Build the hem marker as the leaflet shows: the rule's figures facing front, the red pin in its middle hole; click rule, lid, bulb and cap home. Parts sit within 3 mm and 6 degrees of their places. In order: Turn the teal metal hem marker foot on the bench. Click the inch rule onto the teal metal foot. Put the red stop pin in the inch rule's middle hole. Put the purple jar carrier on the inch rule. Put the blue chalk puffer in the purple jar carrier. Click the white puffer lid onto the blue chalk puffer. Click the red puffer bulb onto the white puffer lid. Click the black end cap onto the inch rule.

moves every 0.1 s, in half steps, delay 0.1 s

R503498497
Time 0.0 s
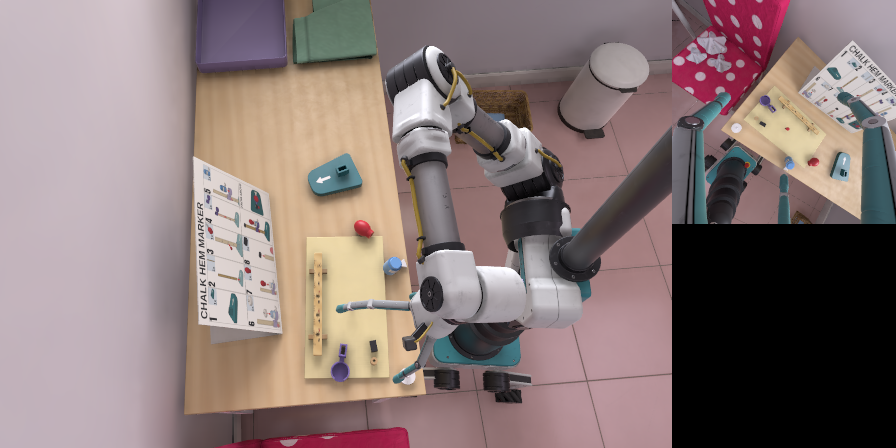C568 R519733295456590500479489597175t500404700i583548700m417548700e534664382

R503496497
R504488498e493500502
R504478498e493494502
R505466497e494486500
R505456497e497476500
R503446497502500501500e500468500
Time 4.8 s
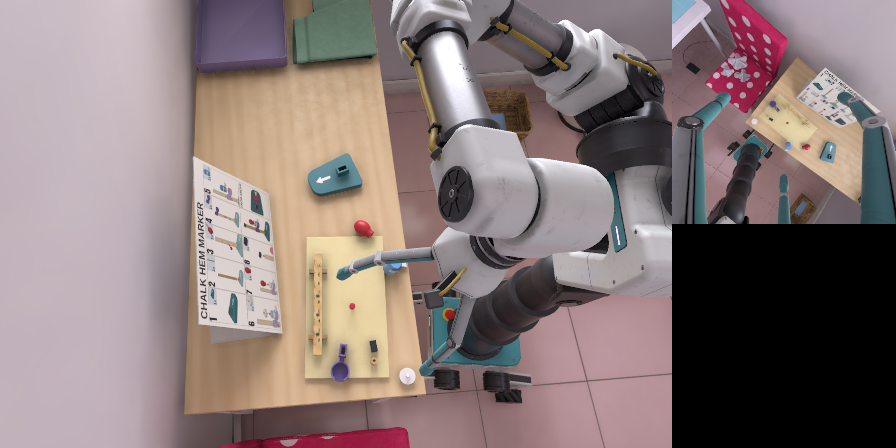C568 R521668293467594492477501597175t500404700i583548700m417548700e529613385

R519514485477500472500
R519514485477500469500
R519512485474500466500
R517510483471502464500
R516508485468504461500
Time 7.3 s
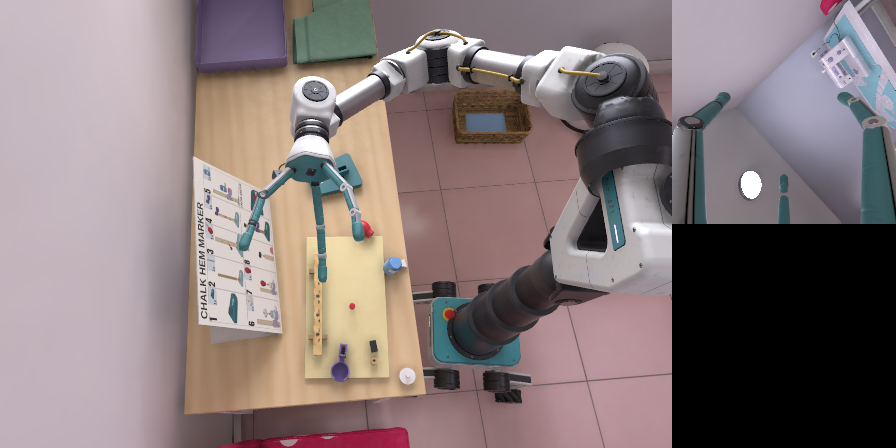C568 R484675316496489401595530493175t500404700i583548700m417548700e553710436

R413646650483556437500e625540551
R427660659488556438500e626528550
R444674667490556438500e625516549
R463684672495556439500e622502546
R483692677498556439500e618492545
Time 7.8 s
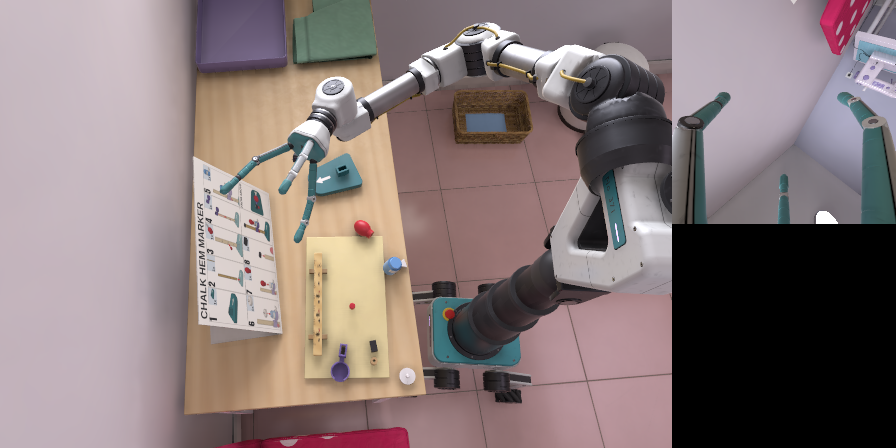C568 R464707350453490412588484455175t500404700i583548700m417548700e579717447

R503696678503554439500
R524698678506552439500
R543694681507552440500
R541688683509558441500e583466527
R507658661508564448500e547492507
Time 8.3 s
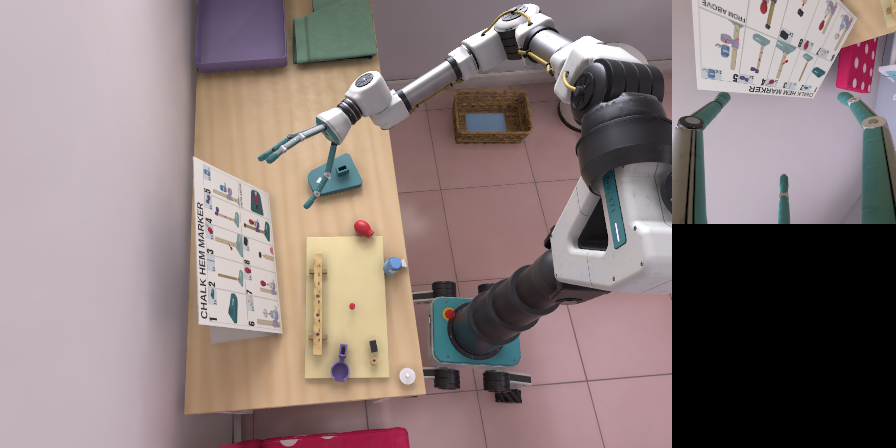C568 R464750389425519436551454427175t500404700i583548700m417548700e602714456

R468624621506564457500e508524485
R445600577505558461500e479552466
R446586543506550463500e469562457
R463566512509536465500e471566451
R478532491515520474500e480566447
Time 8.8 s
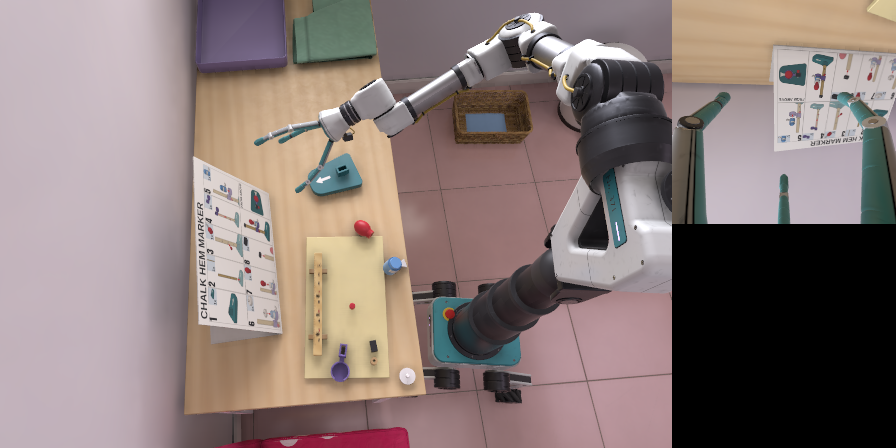C568 R457778414416545471502449414175t500404700i583548700m417548700e605718454

R489506488523502480500e487554454
R503504497534488479500e485532471
R514520512547476474500e474506490
R523536525555466468500e464486508
R533540535556460464500e459474517
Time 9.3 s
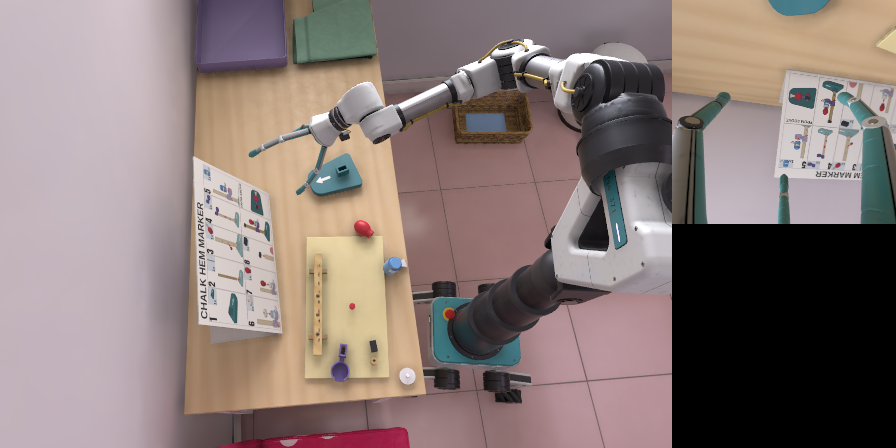C568 R457784416425564481497469405175t500404700i583548700m417548700e601728445

R541538538553456461500e459468520
R548530537548456460500e460466518
R552522535544454462500e461468517
R553514533539454462500e464468516
R554508532533454462500e468470515
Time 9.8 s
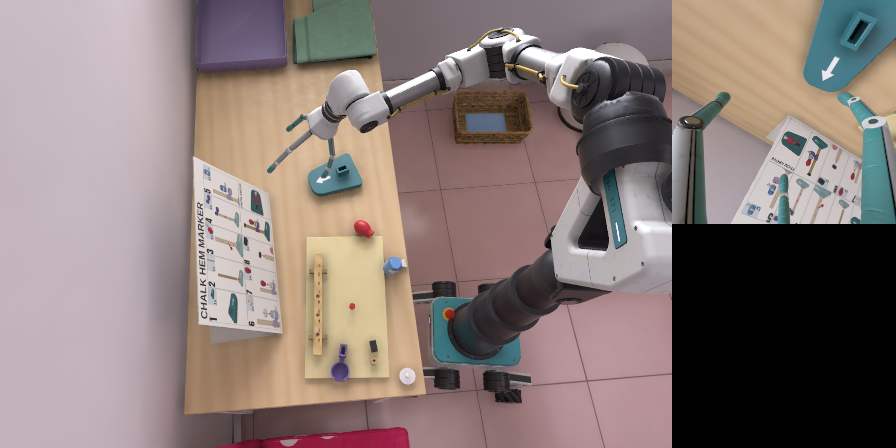C568 R467793424450586489524502403175t500404700i583548700m417548700e594722448

R556502530529456464500e470472513
R556498528525456466500e474474512
R554494526521458468500e477476511
R551490524516460469500e478476510
R547486523514464472500e482478508
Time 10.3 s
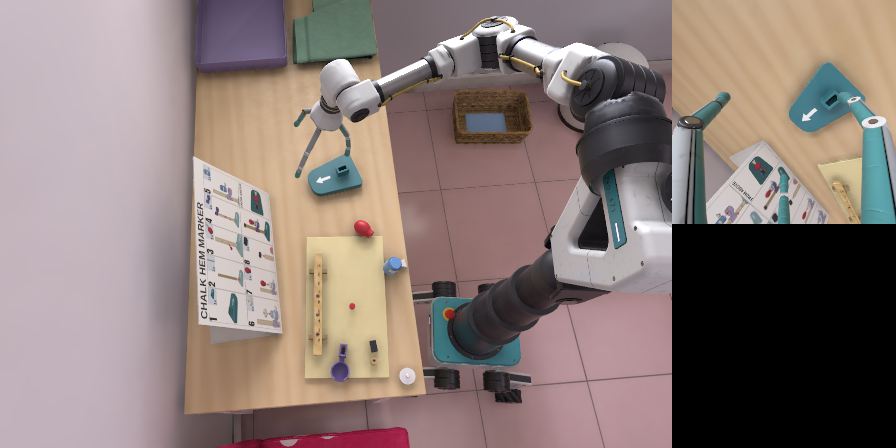C568 R480795431475597495555510417175t500404700i583548700m417548700e588717451

R544486520511468475500e483482507
R539486516509472478500
R536486513507474480500
R530486511505478483500
R526486510503482484500
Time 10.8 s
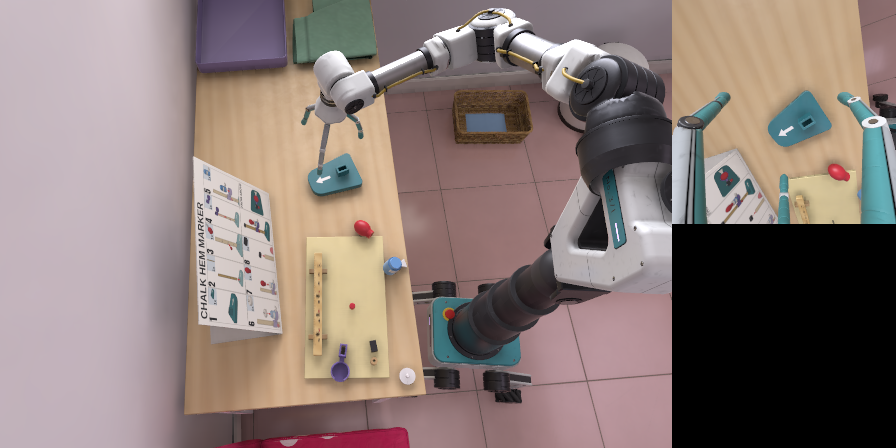C568 R489793435493600499573505432175t500404700i583548700m417548700e585713453

R520488507502486489500
R516490506502490491500
R511494502501494496500
hold
hold
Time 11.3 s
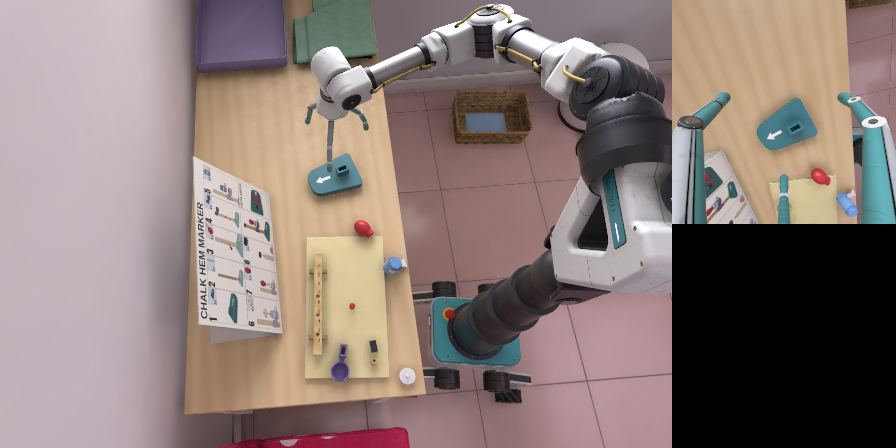C568 R493791437500600500579500439175t500404700i583548700m417548700e584711454

hold
hold
hold
R503496497
R504494495
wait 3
R503520484t500503500i498499500m502499500
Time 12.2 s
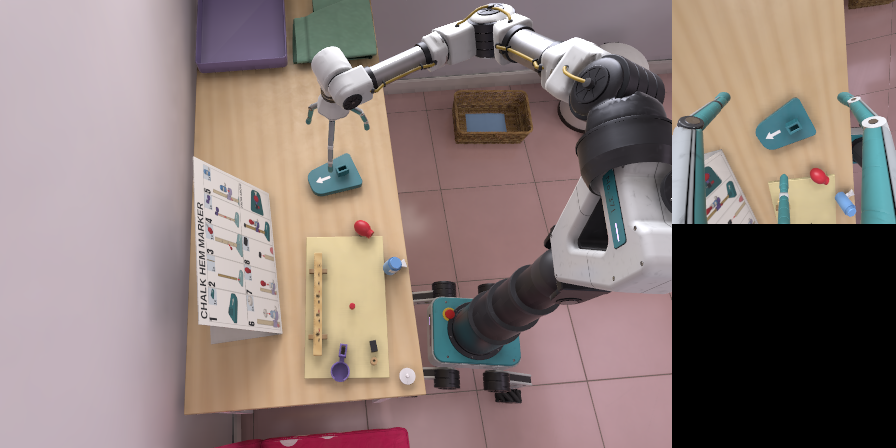C568 R494791437500600500579500439175t500404700i583548700m417548700e584710454

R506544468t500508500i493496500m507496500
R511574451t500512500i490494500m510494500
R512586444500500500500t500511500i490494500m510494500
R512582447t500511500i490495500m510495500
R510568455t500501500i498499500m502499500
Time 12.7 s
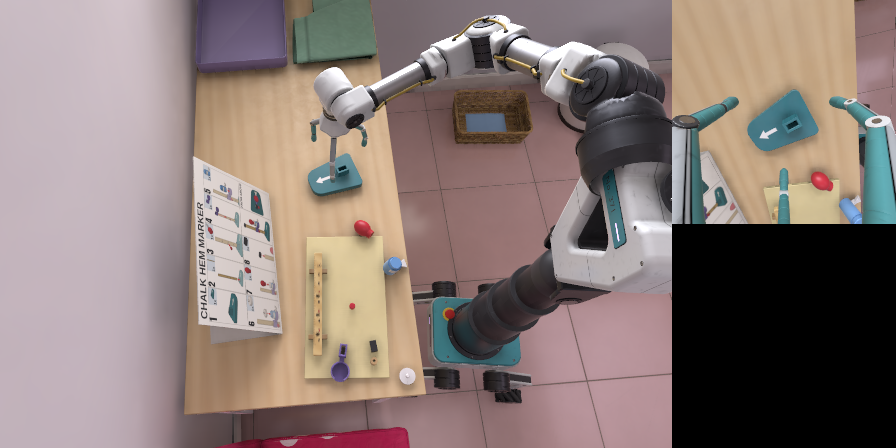C568 R495803430500600500579500439151t500418700i571541700m429541700e584716451

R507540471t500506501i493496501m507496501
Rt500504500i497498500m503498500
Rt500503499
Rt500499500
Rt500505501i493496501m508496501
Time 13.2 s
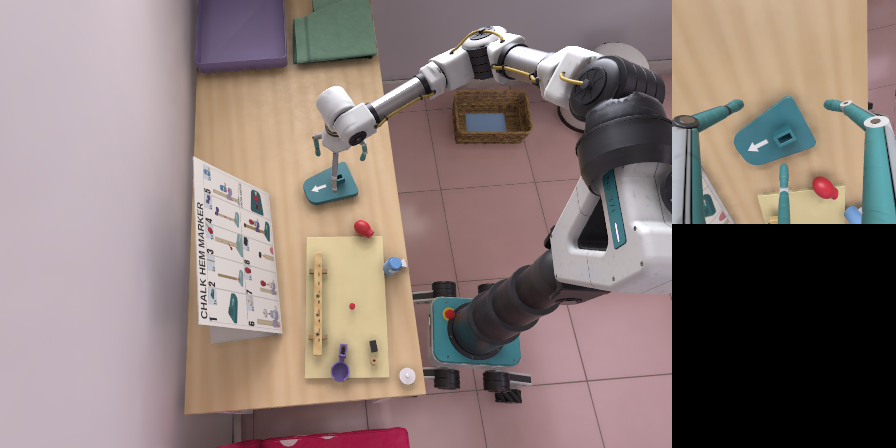C568 R496810425500600500579500439137t500424699i565537700m435537700e583720447

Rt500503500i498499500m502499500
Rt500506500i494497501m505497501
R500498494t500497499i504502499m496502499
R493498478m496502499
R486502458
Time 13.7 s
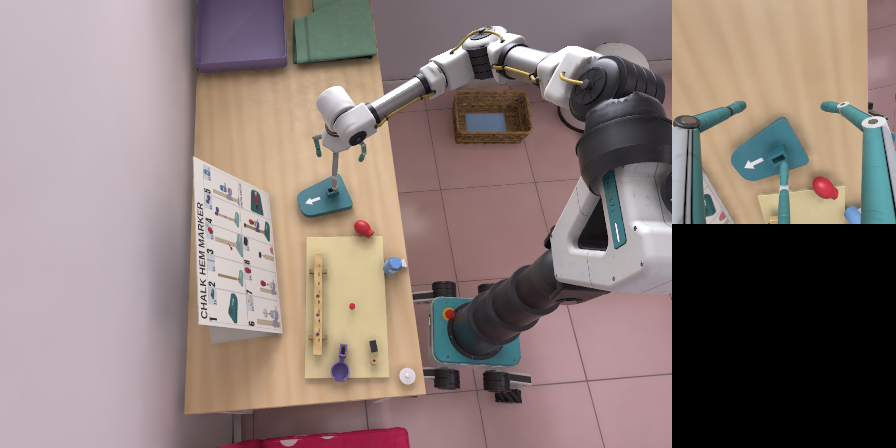C568 R496810425500600500579500439131t500427700i562536700m438536700e584720447

R481512449
R483524450
R488538468
R496548483
R501552493
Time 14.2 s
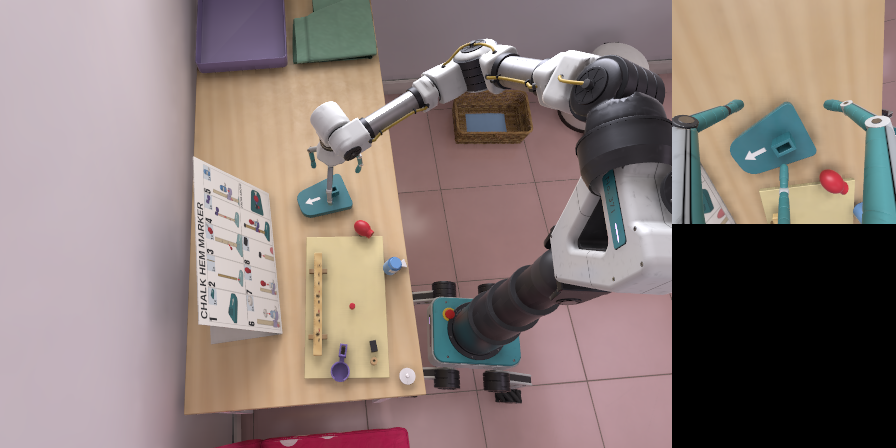C568 R492815417500600500579500439136t500425699i564537700m436537700e579724442

R504546498
R503532500
hold
Rm499497502
Rm498496503
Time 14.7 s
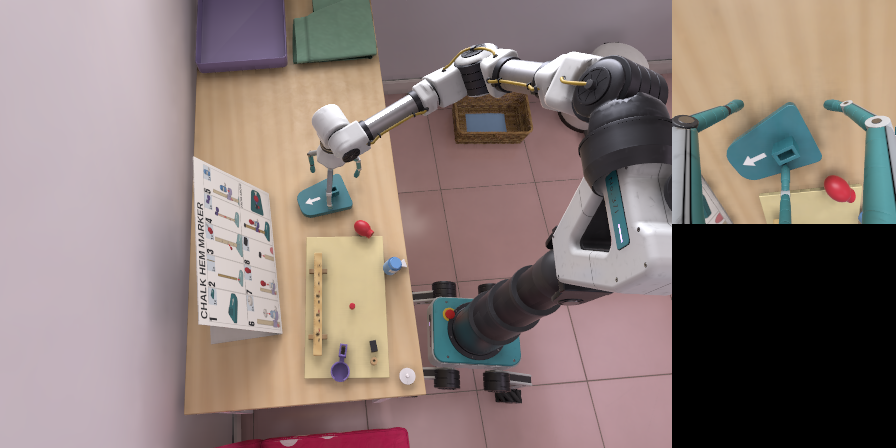C568 R491820417498600496579499439136t500425699i564537700m437540697e579726440

hold
Rm498495504
R507506495
R507484495m498494504
R507464495e500498503
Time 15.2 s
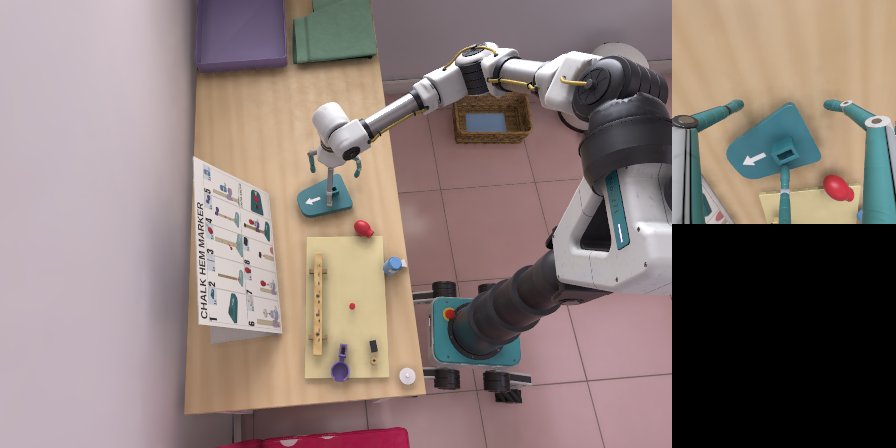C568 R492819417499600495580498439136t500425699i564537700m436538699e579726441

R503446497m498496502
R503446497m500501499
Rm501503498
R503484497
Rm501502499
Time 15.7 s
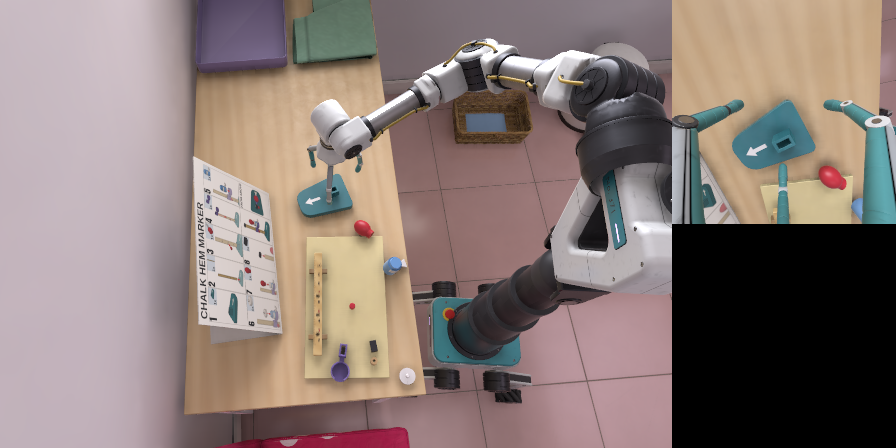C568 R492812416500600499579500439136t500425699i564537700m435536700e580724442

hold
hold
R494496479500502500500
R487496460
R481504446500504500500
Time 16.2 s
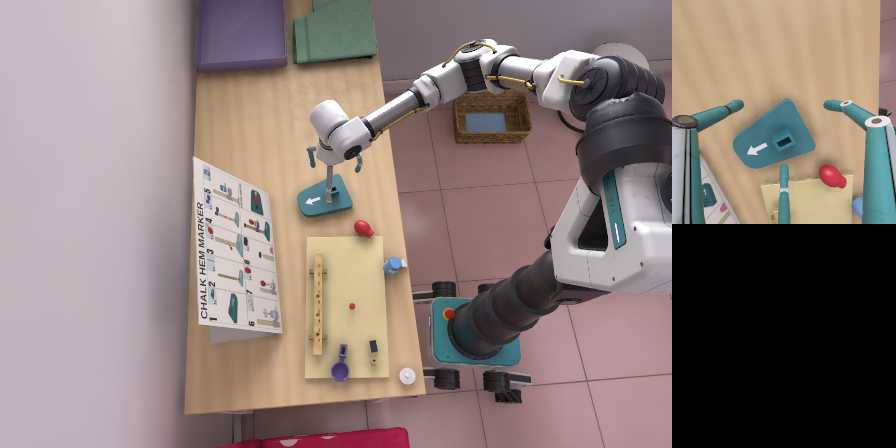C568 R492811415500600500579500439136t500425699i564537700m436537700e579725442

R483516450
R488534465
R495546482
R501552493
R501546498
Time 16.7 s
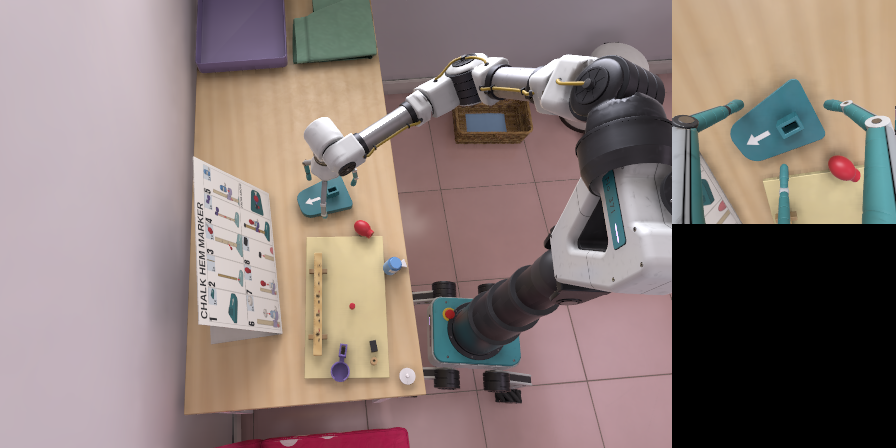C568 R489817408500600499578499437136t500425699i564537700m436537700e575729436

R503532497
hold
hold
hold
hold
Rt500505500i496498500m504498500
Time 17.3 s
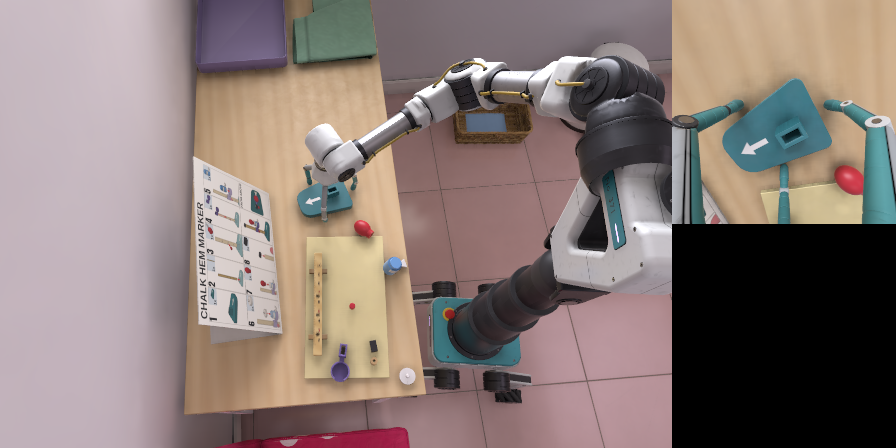C568 R489823407500600500578500437136t500425699i564537700m436537700e575730434

hold
Rt500505500i496498500m504498500
Rt500505500i496497500m504497500
Rt500505500i496497500
Rt500505500i496497500m504497500
Rt500506500i496498500m504498500
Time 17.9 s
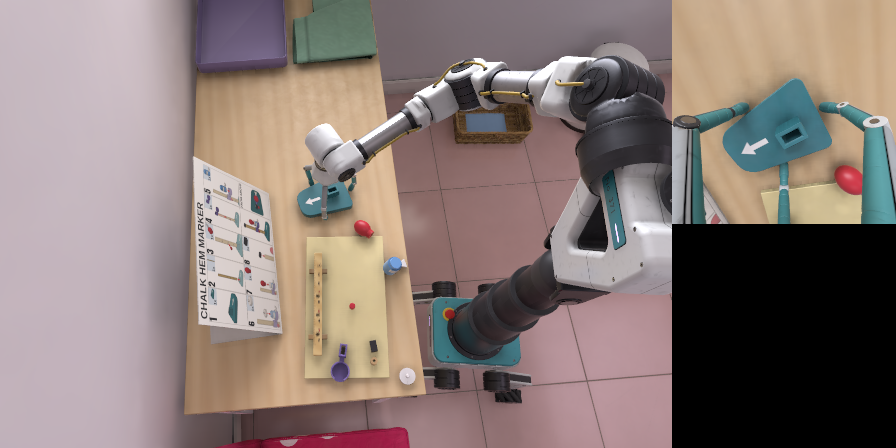C568 R489823407500600500578500437119t500435699i557533699m442533700e575730434

Rt500505500i495498500m504498500
Rt500501500i495498500m504498500
Ri496497500m504498500
Ri500499500m500499500
Rt500519499i478488499m521488499
Rt500538496i456475493m544475493
Rt500552491i439465483m560465483
Rm560464483
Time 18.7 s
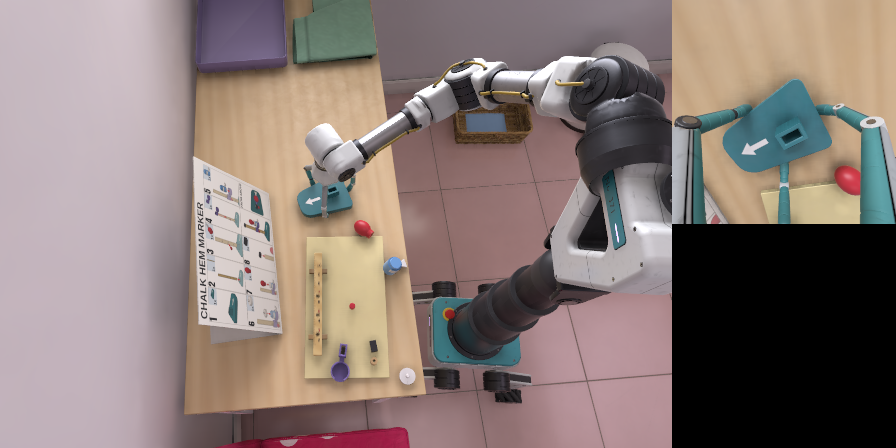C568 R489823408500600500578500437106t500440699i551530700m449531700e575730434

Rm559463482
hold
Rm559462482
hold
R501496496
R501496496502502501500
R501496496502510501500
R501496496502522501500m558461482
R501496496500532500500
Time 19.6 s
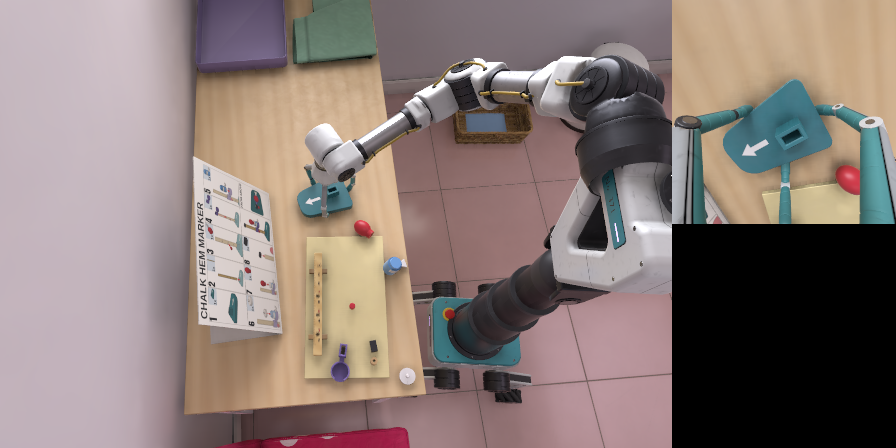C568 R489823408500600500576500435105t500442698i551528700m450532699e575731433

R501496496500540500500t500548492i438469483m556458483
R500496497502548501500i437474482m554454483
R498496496502558501500i435479482m552450482
R498496496502570501500i434484483m550445482
R497496497502580501500i434488483m547443483
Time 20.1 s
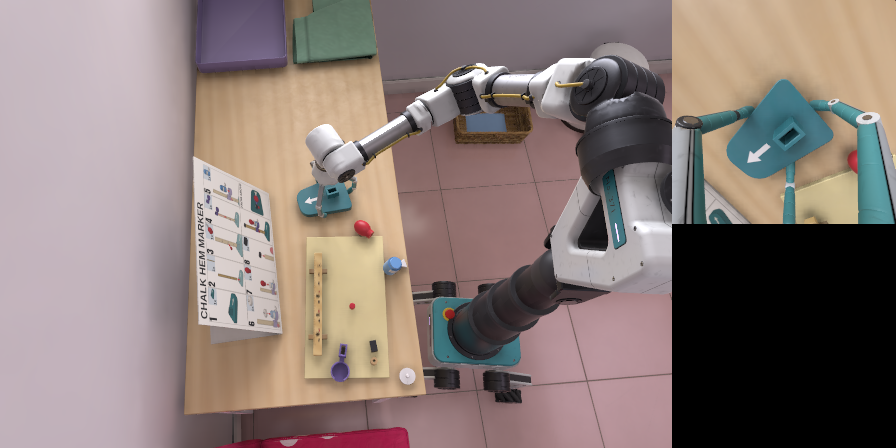C568 R489823407500600500554500416102t500444698i552519699m454540699e576733432

R499496502502588501500i434490483m547442482
R499496502502594501500i435491484m547441482
R500496503503598500500e510528464
R497496503503598500500
R499496504503596500500t500544492i441487484m554443482
